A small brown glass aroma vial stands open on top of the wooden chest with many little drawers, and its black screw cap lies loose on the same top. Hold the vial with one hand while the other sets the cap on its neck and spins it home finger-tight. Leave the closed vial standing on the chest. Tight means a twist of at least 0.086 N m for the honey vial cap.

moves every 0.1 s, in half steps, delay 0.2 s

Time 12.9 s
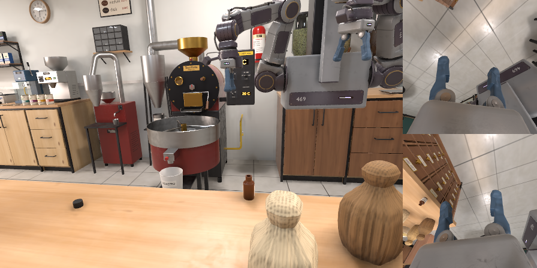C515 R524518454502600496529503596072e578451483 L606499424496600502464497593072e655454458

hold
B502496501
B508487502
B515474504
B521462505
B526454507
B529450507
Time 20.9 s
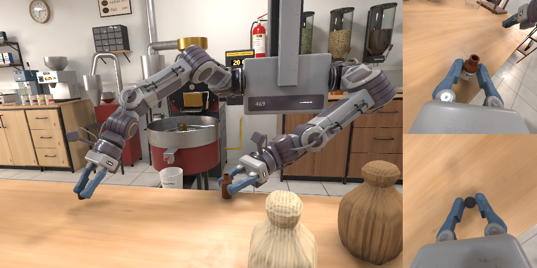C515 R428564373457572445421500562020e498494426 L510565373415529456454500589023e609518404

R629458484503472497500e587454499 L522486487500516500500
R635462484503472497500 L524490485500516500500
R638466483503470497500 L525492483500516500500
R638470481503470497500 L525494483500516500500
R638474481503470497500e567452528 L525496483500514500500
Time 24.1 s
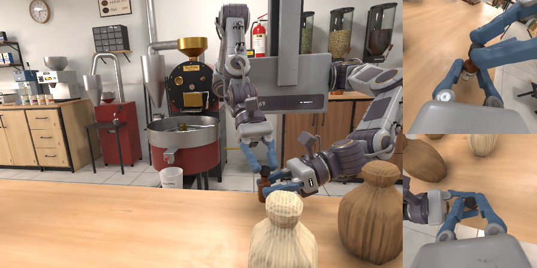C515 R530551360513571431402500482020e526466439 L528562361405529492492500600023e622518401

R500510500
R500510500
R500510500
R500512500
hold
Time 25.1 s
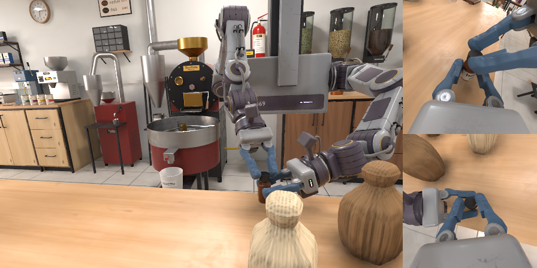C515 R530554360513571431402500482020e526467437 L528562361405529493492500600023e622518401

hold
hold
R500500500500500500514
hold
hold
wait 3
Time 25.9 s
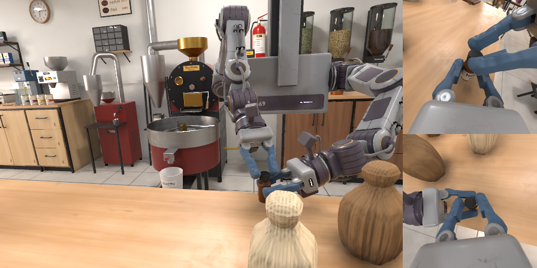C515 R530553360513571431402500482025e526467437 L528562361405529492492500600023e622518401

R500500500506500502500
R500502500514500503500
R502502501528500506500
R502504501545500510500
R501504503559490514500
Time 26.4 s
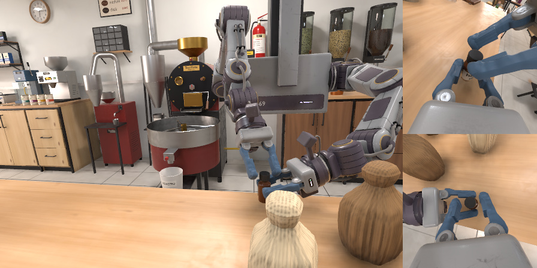C515 R530553360512573433402500482034e526467437 L528562361405529492492500600023e622518401

R501502503568470518500
R501500504570442525500
R500498506568410530500
R497498508558384535500
R496498505543366534500
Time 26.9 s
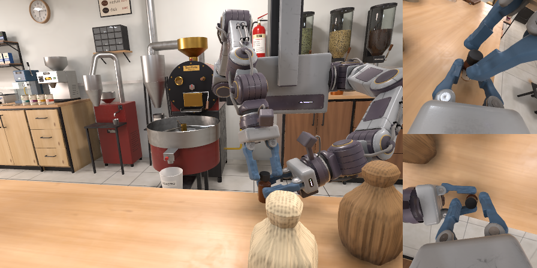C515 R530554360510594466405499469034e526472433 L528562361405529492492500600023e622518401

R496500505526356528500
R497500503513352517500
R499502502505350510500
R500502500501350503500
R500502500502350501500
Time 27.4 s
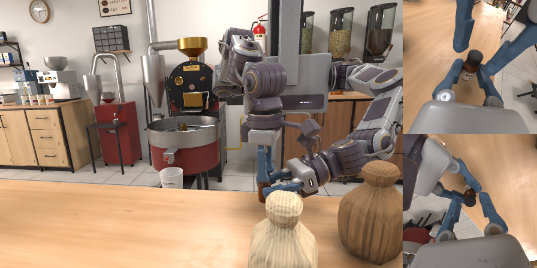C515 R530554361501600499464500407034e527485425 L528562361405529492492500600023e622518401

R500500500502350501500
R500500500500350500500
R499500502500348500500
R499502502501348498500
R499502502502350501500
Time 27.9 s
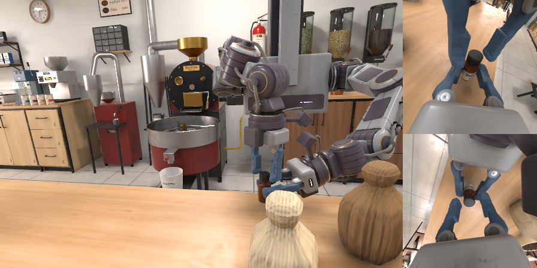C515 R530554361500600500562500422034e526491422 L528562361405529492492500600023e622518401

R500502500502350501500
R500500500500350500500
R498500499501362498500
R498500499501384498500
R498502499501418498481
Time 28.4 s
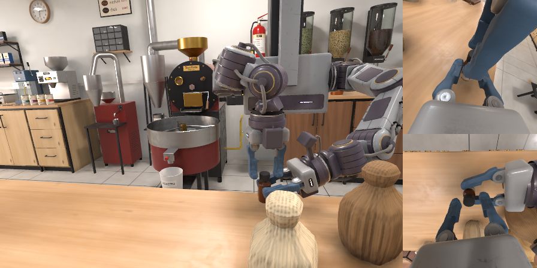C515 R530554361499600500599501515034e521500420 L528562361405529492492500600023e622518401

R500500500500452500500
hold
hold
hold
hold
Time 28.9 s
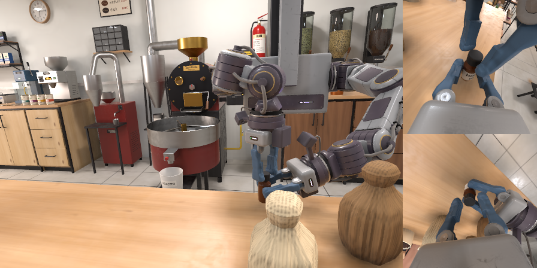C515 R530554361500600500576500565024e519503420 L528562361405529492492500600023e622518401

hold
R500500500500500500495
R500500500500514500500
R500500500500540500500
R500500500500572500500e504494499
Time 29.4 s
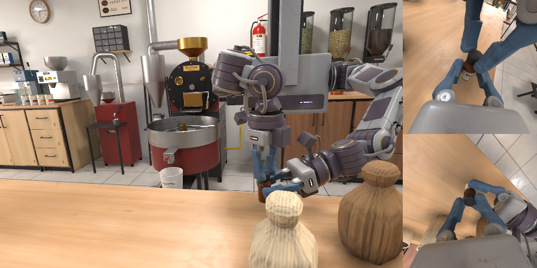C515 R530554361500600500576500565019e519503420 L528562361405529492492500600023e622518401

R500502500500604500500
R502502501500626500500
R502502501500638500500
R502500501500642500500
R500500500500644500500
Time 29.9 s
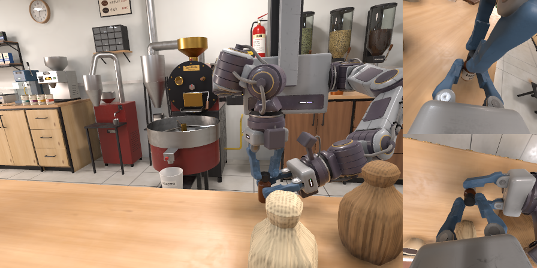C515 R530554361500600500599500511019e520501420 L528562361405529493492500600023e622518401

R500500500500644500500
R500500500498644499500
R502502501497644501500
R502502501499644502500
R502502501500644500500
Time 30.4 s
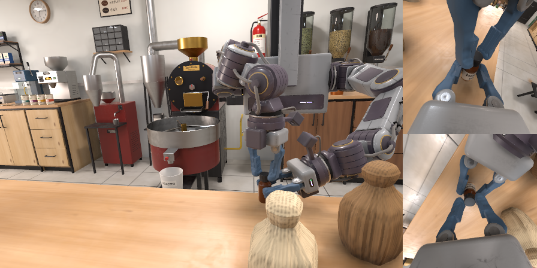C515 R530554361500600500564500423019e524493422 L528562361405529493492500600023e622518401

R500502500500644500500
R500502500500644500500
R502502501500644500500
R502502501498644499500
R502502501497644501500
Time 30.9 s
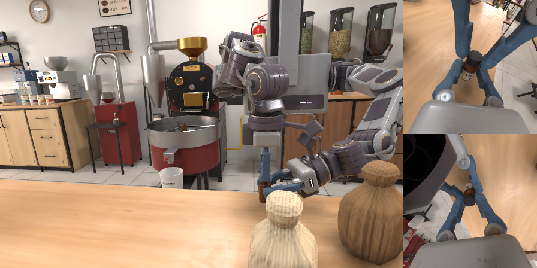C515 R530554361500600501470501405019e527487424 L528562361405529492492500600023e622518401

R502502501499644502500
R500502500500644500500
R500502500500644500500
R500502500498644499500
R502502501498640499500
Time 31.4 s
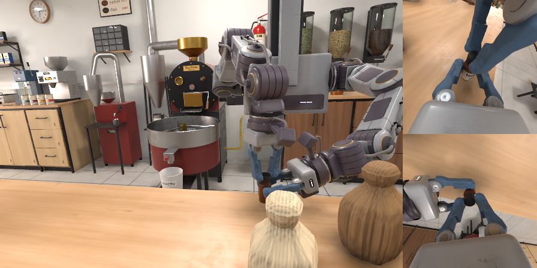C515 R530555361500600500404500473019e527484426 L528562361405529492492500600023e622518401

R502502501500634500500
R500502500500622500500
R500502500500606500500
R500502500500588500500
R500502500500568500500
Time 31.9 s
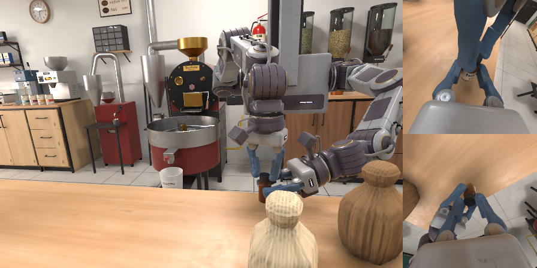C515 R530555361500600500420500561019e526484426 L528562361405529493492500600023e622518401

R500502500500548500500
hold
hold
hold
hold
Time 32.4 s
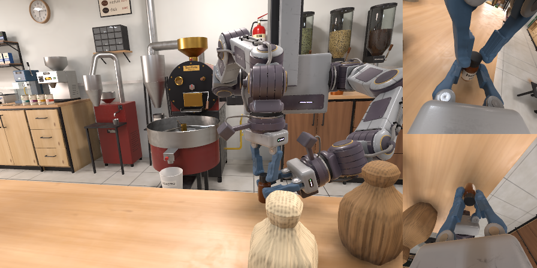C515 R530555361500600500449499586019e525485425 L528562361405529493493500600023e622518401

hold
R500502500500500500521
hold
hold
hold
R501500498
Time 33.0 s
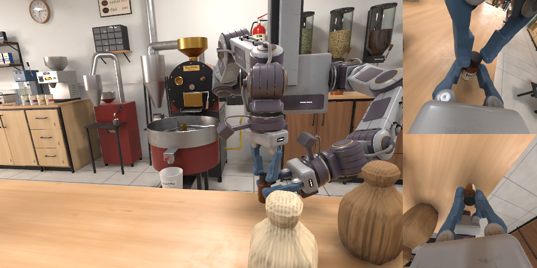C515 R530555361499600500451499587023e525485425 L528562361405529493492500600023e622518401

hold
R500498500
R500494500500498500500
R500488500500494500500
R497478501500490500500
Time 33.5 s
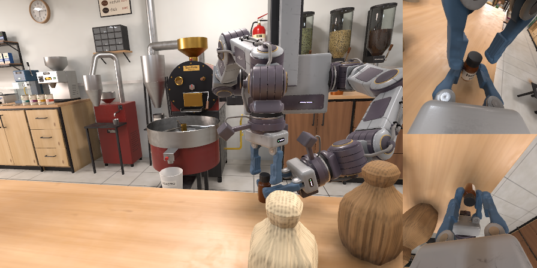C515 R530555361499600500450499587040e525485425 L528562361405529492492500600023e622518401

R492470504498486499500 L492498504500494500500
R485462505494482500500 L476498513500486500500
R474460508489480502500 L454496528500472500500
R466460511482478504500 L432496542500460500500
R457464512472478507500 L421502550500450500500
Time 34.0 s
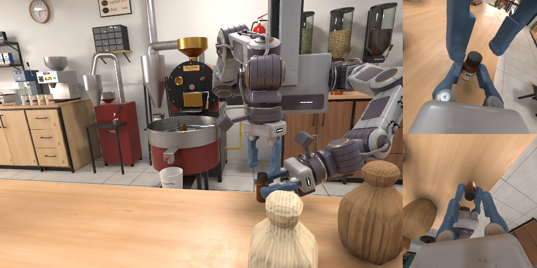C515 R528550362500600498443501582040e525482427 L526562362405529488488500599023e622518401

R455470514465476509500 L419516554500446500500
R450474516460476511500 L432524548500450500500
R450480516459476513500 L456532533498462499500
R449482518459478515500 L476528519
R450486516459478515500 L491522507500488500500
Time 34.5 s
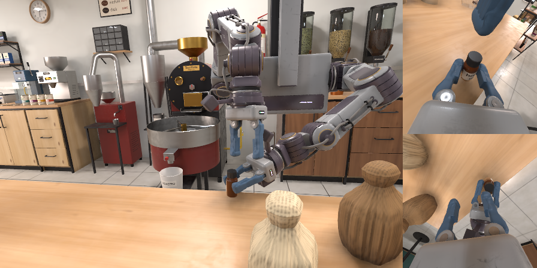C515 R520543364496597477430514570040e519469435 L511564371413529459457499590023e613517403

R447488517458478517500
R447490517460478518500e478468545
R452492517460482518500
R459494515464484517500
R466496511470488513500
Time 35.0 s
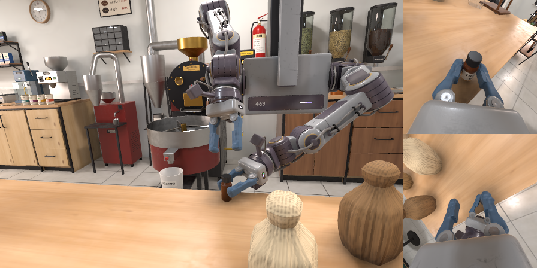C515 R509541368491586449419523553040e513460446 L509567373417529453451499587023e608520405

R476498508478492509500
R484498503485496505500
R493498502492498504500
hold
hold
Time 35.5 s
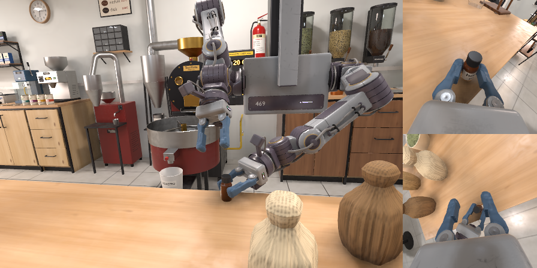C515 R504540369489575435414526543040e509458451 L510567373417529453451499587023e608520405

hold
L500500500500500500523
hold
hold
hold
hold
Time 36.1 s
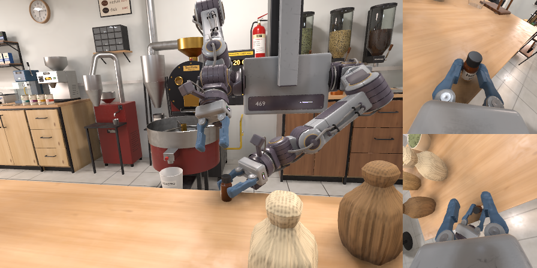C515 R503540369489574434413525543040e509458451 L510567373417529453451499587026e608520405

hold
L502500501
L509496505
L521492512501500498500
L539480522503500491500
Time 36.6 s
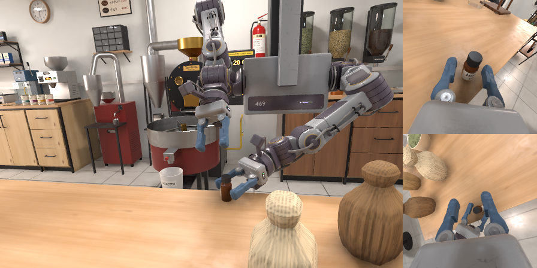C515 R503540369489574434413525543040e509458451 L510567373417529453451499587046e608520405

L553470530509500482500
L562456535514500473500
L564446535518502466500
L560438534522502463500
L556436533522502461500
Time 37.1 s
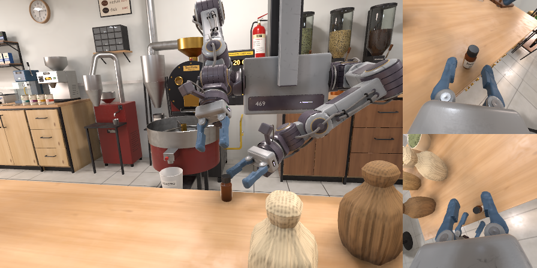C515 R504540369489574434413525543040e509458451 L518562378420539454450500587046e616512402

L546444527519500464500
L536456519514498471500
L522472510509498480500
hold
L504494501
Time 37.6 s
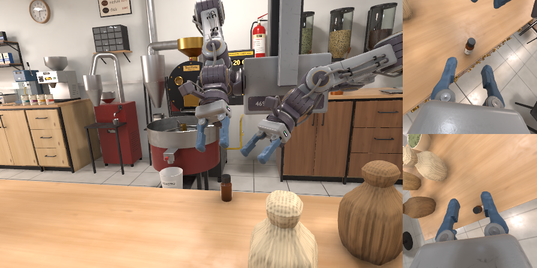C515 R503540369489574434413525543040e509458451 L528551383431561461451500587046e622496403

hold
hold
hold
hold
hold
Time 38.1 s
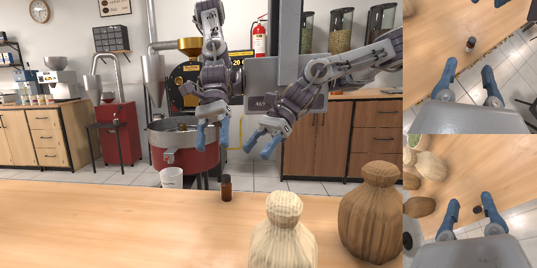C515 R503540369489574434413525543040e509458451 L529550384433564462451500587046e621493404

hold
hold
hold
hold
hold
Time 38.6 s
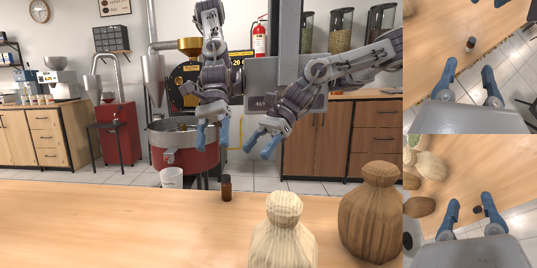C515 R504540369489574434413525543040e509458451 L529550384433564462451500587046e621493404

done
